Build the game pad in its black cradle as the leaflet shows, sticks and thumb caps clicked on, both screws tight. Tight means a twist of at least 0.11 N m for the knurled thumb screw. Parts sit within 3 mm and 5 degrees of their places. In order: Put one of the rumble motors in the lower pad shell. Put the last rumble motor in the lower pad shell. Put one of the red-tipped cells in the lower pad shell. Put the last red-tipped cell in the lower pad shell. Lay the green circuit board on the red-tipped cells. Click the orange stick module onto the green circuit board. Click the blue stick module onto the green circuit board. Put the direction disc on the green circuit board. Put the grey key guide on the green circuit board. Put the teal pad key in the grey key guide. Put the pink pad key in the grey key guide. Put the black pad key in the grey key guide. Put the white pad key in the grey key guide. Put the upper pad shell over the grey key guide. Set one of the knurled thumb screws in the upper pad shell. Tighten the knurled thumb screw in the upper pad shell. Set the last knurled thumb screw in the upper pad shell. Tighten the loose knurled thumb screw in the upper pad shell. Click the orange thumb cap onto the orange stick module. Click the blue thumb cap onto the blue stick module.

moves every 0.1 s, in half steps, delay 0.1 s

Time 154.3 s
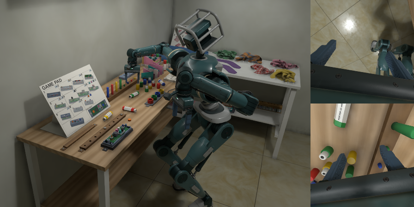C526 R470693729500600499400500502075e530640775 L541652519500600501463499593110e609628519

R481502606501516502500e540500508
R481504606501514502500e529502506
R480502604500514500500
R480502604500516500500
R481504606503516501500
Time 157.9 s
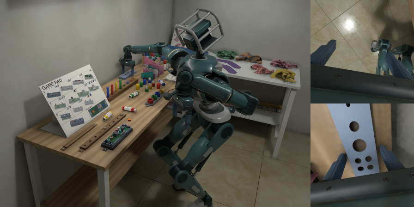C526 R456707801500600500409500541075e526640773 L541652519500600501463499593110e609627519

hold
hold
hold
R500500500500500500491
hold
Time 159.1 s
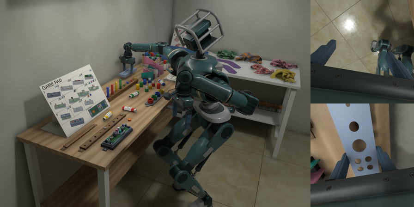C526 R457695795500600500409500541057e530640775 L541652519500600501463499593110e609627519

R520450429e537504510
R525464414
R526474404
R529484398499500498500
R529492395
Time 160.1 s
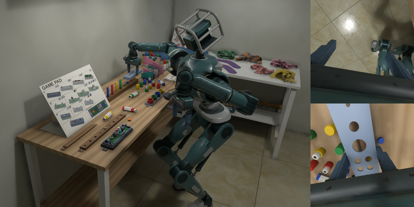C526 R471687745500600501409499541057e540640777 L541652518500600501463499593110e609627519

R522500390
R518500392
R516500392
R513500391
R511500392
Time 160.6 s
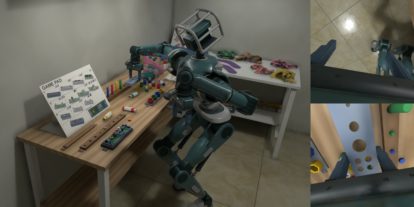C526 R477687716500600500409500541057e525639773 L541652519500600501463499593110e609627519

R508498394
R505498394500500500500
R502500393e397500439 Le500500500
R500500392e401494427
R497498392
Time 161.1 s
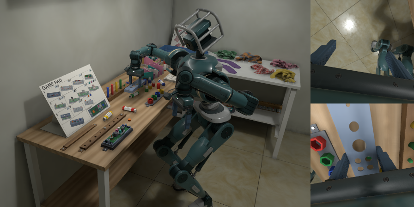C526 R478687684500600500409500541057e499640759 L541652519500600500463499593110e609627519

R495500393500500500500
R492500392
R491498393
R488498392
R488498392e452490396
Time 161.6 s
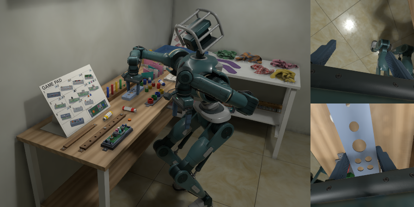C526 R477686657500600500409500541057e478640732 L541652519500600500463499593110e609627519

R487500391
R485498392
R485498392
R486500393
R490502403
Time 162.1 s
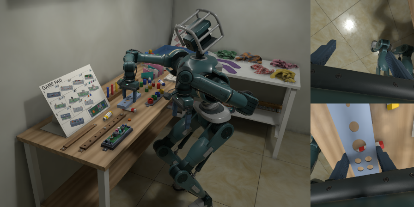C526 R474686628501600500409500541057e471638703 L541652518500600500463499593110e609628519

R491506416
R493512446
R494516475
R496512493
R499504498
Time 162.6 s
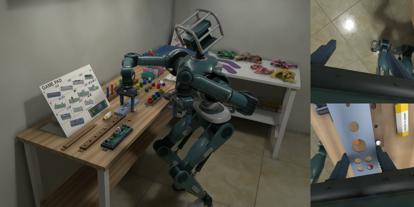C526 R473689615500600500409500541057e472640691 L541652519500600500463499593110e609628519

hold
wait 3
B501502500
B503506500
B507511500
B511517500
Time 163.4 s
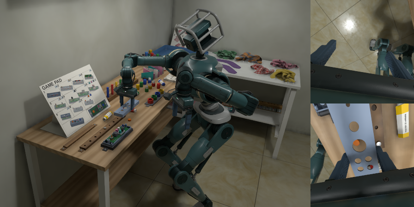C526 R472689612500600500409500541057e471640688 L540651516500600500463499593110e609628516

B514523500
B517528500
B519531501
B521534501
B521535500
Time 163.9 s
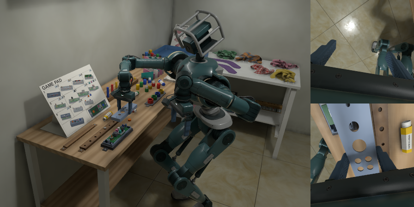C526 R470689597500600500409500540057e468640670 L538652500500600501463499593110e606628499

B521536500
B521535500
B521533500
B519530500
B516527501
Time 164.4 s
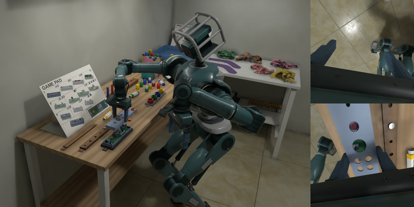C526 R466689575500600500409500540057e465640649 L534652479500600501463499593110e602628477

B513522501
B510517500
B507511500
hold
hold
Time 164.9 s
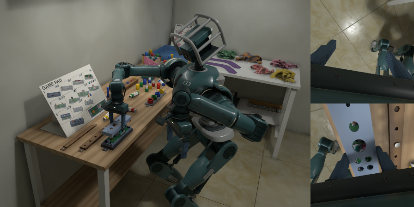C526 R464689564500600500408500540057e463640639 L533652467500600501463499593110e601628468

hold
hold
hold
hold
R499510498
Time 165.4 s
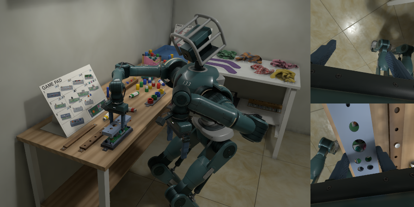C526 R464689564500600500409500540057e463640640 L533652468500600501463499593110e601628468

R498520497
R499530498
R500532500
R500520500
R500506500
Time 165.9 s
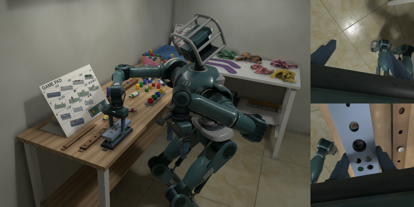C526 R464696564500600500408500540057e463643639 L533652468500600501463499593110e601628468

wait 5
R501500502
hold
hold
hold
R502508499
R503518498
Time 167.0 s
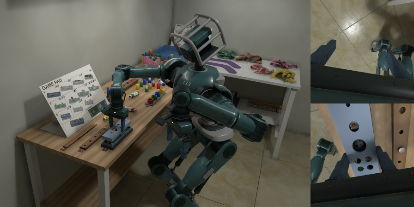C526 R464696564500600500409500540057e463643640 L533652468500600501463499593110e601628468

R503520498
R502514499
R500510500
R500512500
R500508500
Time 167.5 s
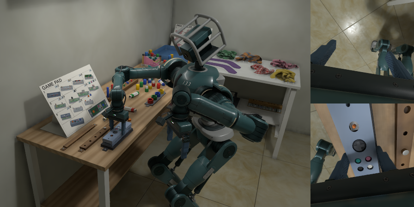C526 R465700563500600500409500540057e463645640 L533652468500600501463499593110e601628468

R500506500
hold
R500504500503500501500
hold
hold
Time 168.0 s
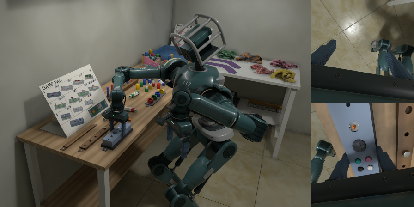C526 R465701563500600499409500541057e463645640 L533651468500600501463499593110e601628468

R501504502502500499511
hold
hold
R500500500
R500490500
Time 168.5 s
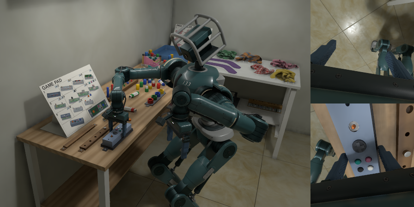C526 R465701564500600500409500541068e463646640 L533652468500600501463499593110e601628468

R500474500
R497450502500488500500
R491426505500468500500
R480420517500450500460
R466432533500442500460
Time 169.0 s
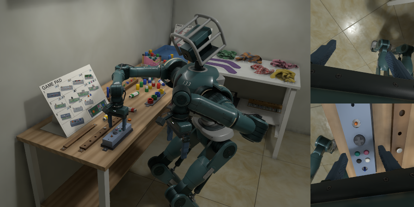C526 R463687565500600500402500520063e463639641 L533652468500600501463499593110e601628468

R450458545500440500463
R439486554500438500500
R441516553502436499500
R450546545500438500500
R463568532500438500500
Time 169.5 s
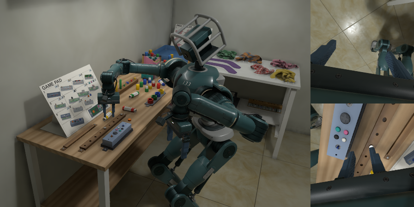C526 R449684577500600500405500469026e463639652 L533651468500600501463499593110e601628468

R478580521500438500500
R490572511500444500500
R496552505500458500500
R498528501500476500500
R500512500500490500500
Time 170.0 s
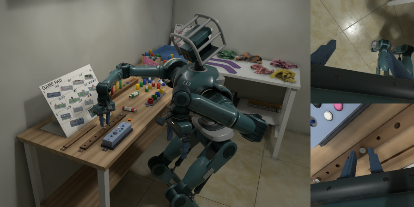C526 R445701581500600500430500429026e463646655 L533652468500600501463499593110e601628468

hold
hold
hold
R500506500
R498512501
R498516501
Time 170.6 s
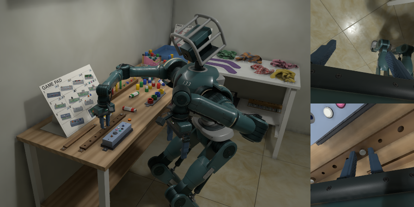C526 R445703581500600500431500427026e463647655 L533652468500600501463499593110e601628468

R498512501
R500506500
hold
R500500500501500502474
hold
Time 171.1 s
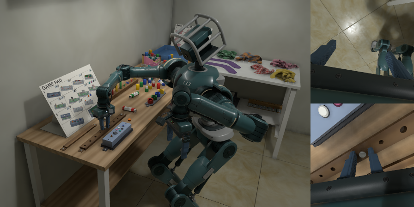C526 R445705581500600500431500428026e463648655 L533652468500600501463499593110e601628468

hold
hold
hold
hold
R500484500
R501464497500498500500
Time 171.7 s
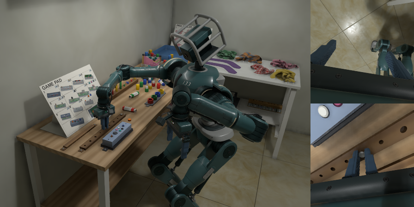C526 R445704581500600500431500428012e463647655 L533652468500600501463499593110e601628468

R506450482500484500500
R510446466500470500500
R514456447500464500500
R518472435500462500500
R520486429500462500500
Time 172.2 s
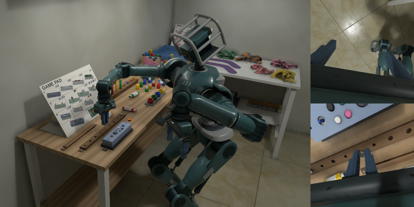C526 R447693572500600500448500414012e463642645 L533652468500600501463499593110e601628468

R518492426500462500500
R519494425500460500500
R520496426500460500500
R519500427498462501500
R518504430498464501500
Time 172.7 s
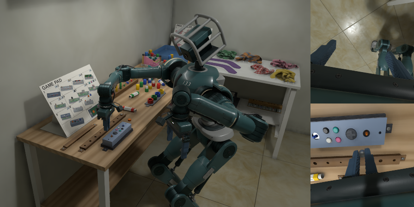C526 R453691553500600501483501402012e466640625 L533652468500600500463499593110e601628468

R513512452500470500500
R508516474500480500500
R501514490498490501500
hold
R500500500
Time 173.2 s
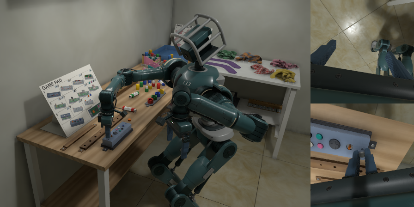C526 R456694543499600500503500400012e469642618 L533652468500600501463499593110e601628468

hold
hold
R501502502501500497500
R503504501
R503508501
R503512501
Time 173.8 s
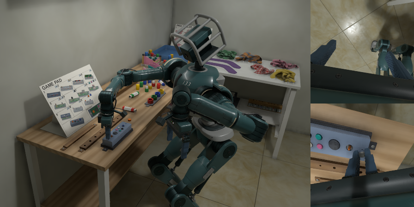C526 R456695544500600500503500400012e469642618 L533652468500600501463499593110e601628468

R500512500
R500508500
R500504500
hold
hold
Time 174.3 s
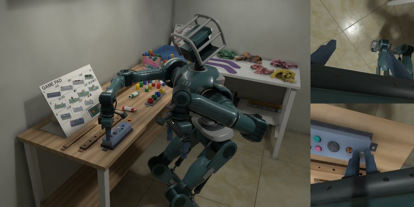C526 R456696544500600500503500400013e469643618 L533652468500600501463499593110e601628468

hold
R500504500500542500500
R500504500501586502500
R500504500501602502500
R500504500500604500500
R500504500500606500500
